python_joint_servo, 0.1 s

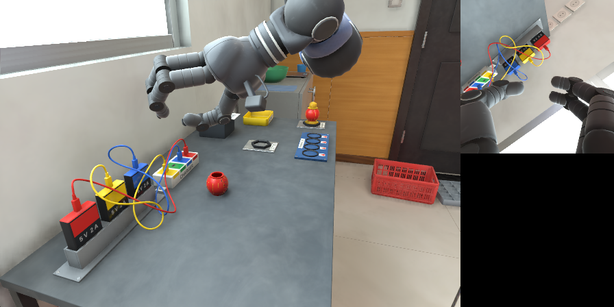R joints 70 29 -113 127 58 -90 3, 704 27 263, 82 11 -56, 31 74 60, 45, tips 0 -34 159, 15 33 160, -15 33 160. Torso joints 864. Base. Camera 456 441 397, 31 -86 -40, -95 -32 -3
arm.servo_j([1.213, 0.499, -1.968, 2.219, 1.015, -1.570, 0.060])
arm.gripper.move(0.045)
arm.move_thumb(0.000, -0.034, 0.159)
arm.move_index(0.015, 0.033, 0.160)
arm.move_middle(-0.015, 0.033, 0.160)
torso.move(0.864)
base.move(0.000, 0.000, 0.000)

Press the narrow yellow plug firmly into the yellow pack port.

arm.servo_j([1.269, 0.478, -2.012, 2.244, 0.932, -1.644, 0.181])
torso.move(0.865)
